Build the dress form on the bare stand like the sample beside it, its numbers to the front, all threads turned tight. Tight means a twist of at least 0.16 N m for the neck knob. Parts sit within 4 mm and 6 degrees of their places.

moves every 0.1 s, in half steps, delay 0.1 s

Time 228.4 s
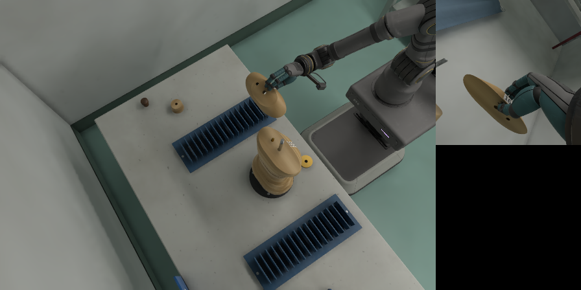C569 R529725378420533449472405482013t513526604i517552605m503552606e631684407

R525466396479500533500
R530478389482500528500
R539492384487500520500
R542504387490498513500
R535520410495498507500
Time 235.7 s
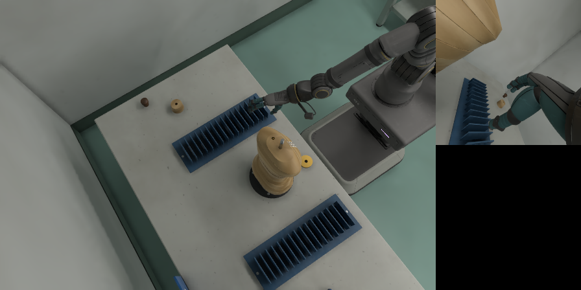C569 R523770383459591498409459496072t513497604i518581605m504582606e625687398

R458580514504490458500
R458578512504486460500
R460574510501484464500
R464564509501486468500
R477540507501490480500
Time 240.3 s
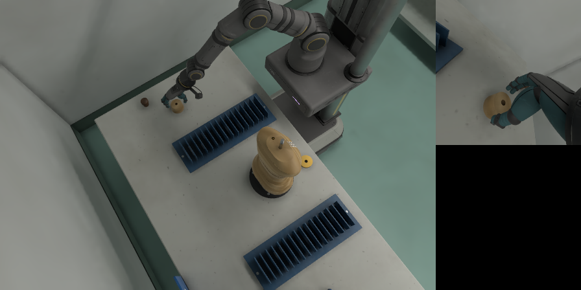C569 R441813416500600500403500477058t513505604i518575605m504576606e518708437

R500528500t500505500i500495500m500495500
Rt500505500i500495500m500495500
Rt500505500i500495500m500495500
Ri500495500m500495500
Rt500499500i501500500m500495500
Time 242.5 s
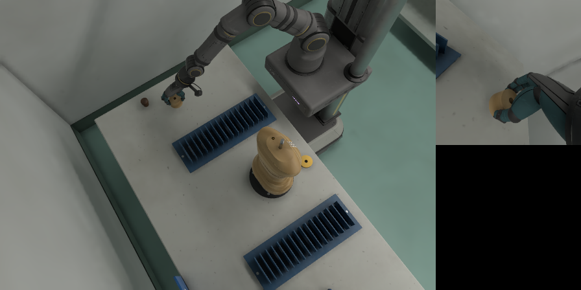C569 R441804415500600500403500477041t513513605i518565605m503567606e521703437

R555400455500482500500
R566408445500480498500
R571414441500478498500
R573416440500478498500
R573416440500478500500
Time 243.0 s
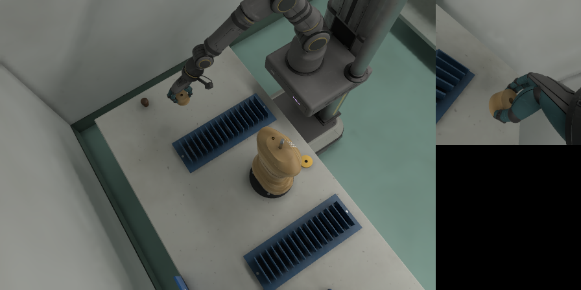C569 R453782405500600500406500465041t513513605i518565605m503567606e538691438

R573416440500478500500
R573416440500478498500
R571416439500476498500
R573416440500476498500
R571416439500478500500
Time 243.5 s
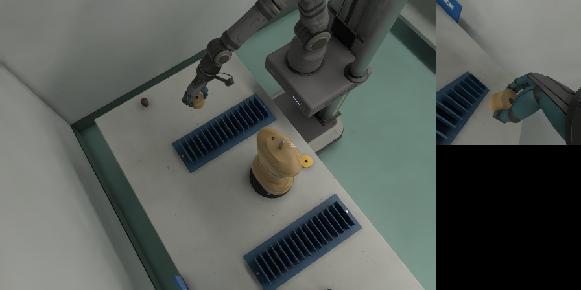C569 R470763392500600500414500449041t513513605i518565605m503567606e554684441

R573416440500478498500
R571416439500478498500
R571416439500476498500
R574418438500476500500
R576420436500476500500
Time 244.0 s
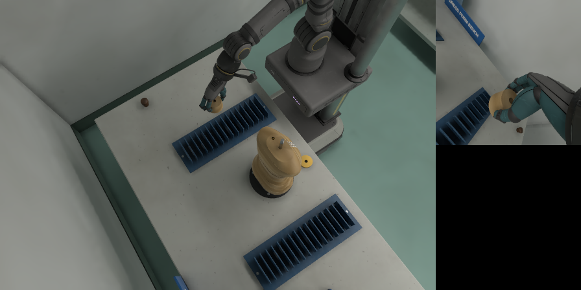C569 R487744378500600501425500434041t513513605i518565605m503567606e566682444

R576422436500476500500
R576422436498474498500
R576424436498472498500
R578426436498472498500
R578430434500472500500
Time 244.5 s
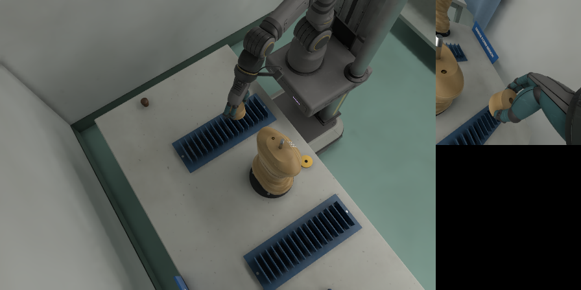C569 R505725363500600500440500420041t513513605i518565605m503567606e570682445

R578434434500472500500
R576440432500472500500
R572458433498474498500
R566476433498476498500
R557496437498478498500
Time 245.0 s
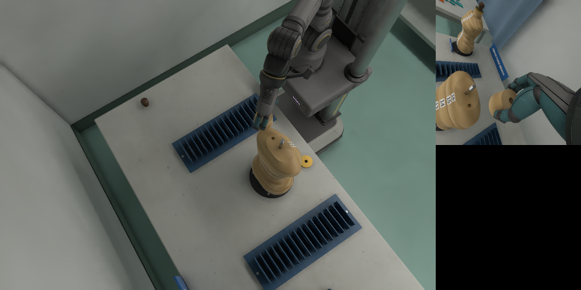C569 R523711348500600501459501409041t513513605i518565605m503567606e566682440

R546508446498482498500t500518496m501493498
R529510466
R512504486498496498500
hold
hold
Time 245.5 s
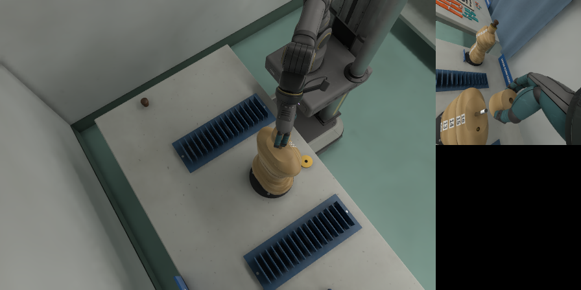C569 R533712337501600500470500405041t512513604i518565605m504567605e562683435

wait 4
R498500500
Rt502519497
hold
hold
R509528509
R516554516498500500500
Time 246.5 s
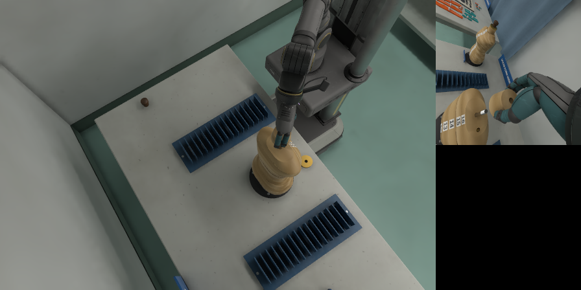C569 R533712337502600500470500405041t512513605i518565605m504567605e562683435

R516556516
R507538509
R500520502
R498514500
R498512502
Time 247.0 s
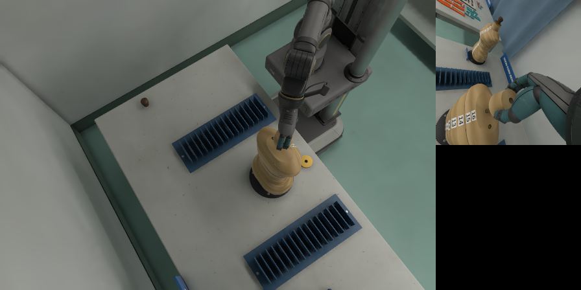C569 R536722339502600499470499405041t512513605i518565605m504567605e566682439

R498512502
Rt503519496m500494499
hold
hold
R498520502
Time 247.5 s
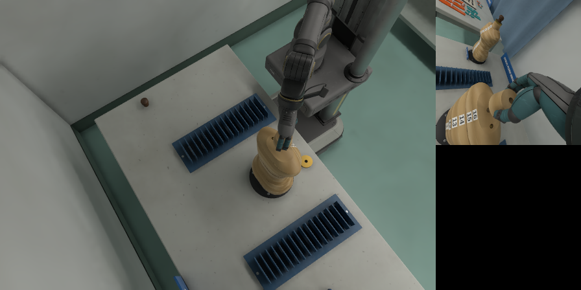C569 R536724339502600499470499405041t513513605i518565605m504568605e566682439

R498542500
R498558500
R498556500
R500546502
R500532502
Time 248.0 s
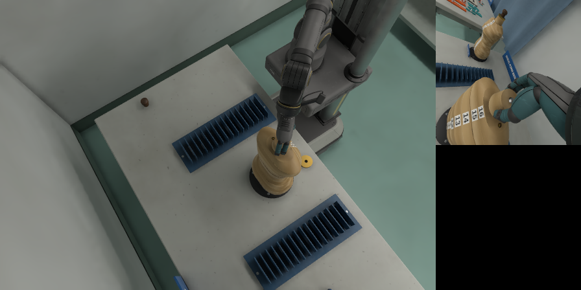C569 R536734339502600499470499405041t513513604i518566605m504568605e566682439

R500518500
hold
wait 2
R498498500t500509499i500494500m500497500
R498496500t501500500i500499500m500499500
R498494500t500499500i500501500m500501500
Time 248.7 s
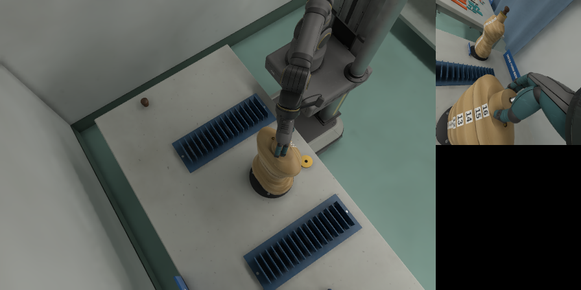C569 R536737339502600499470499405041t513513604i518566605m504568606e566682439

R498488502t500499500i500502500m500502500
R496464501502500502500t500499500i500503500m500503500
R495436503t500498500i500503500m500503500
R507414509502496502500t500492500i500508500m500508500
R524412516502492502500m500506500
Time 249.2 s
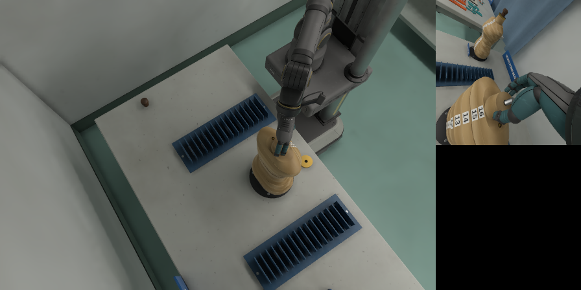C569 R536731339501600499470500405047t513510605i518569606m503571606e566682439

R557440528502484502500m500503500
R585478538500476500500
R604506547500472500500
R608518550500470500500
R603534545500472500500
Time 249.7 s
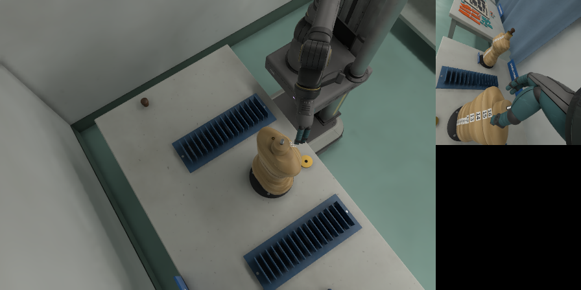C569 R550720346500600500483500401060t513503605i518575606m503576606e574682447

R593554542500474498500
R570578532502480498500
R547598523502486498500
R523612511
R508618503
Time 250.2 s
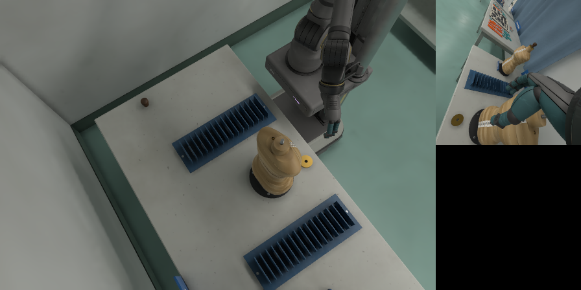C569 R569734354499600500501500400060t513503605i518575606m503575606e582684457

R498622500
R494622499500502500500
R494622499
R494620499
R494620499
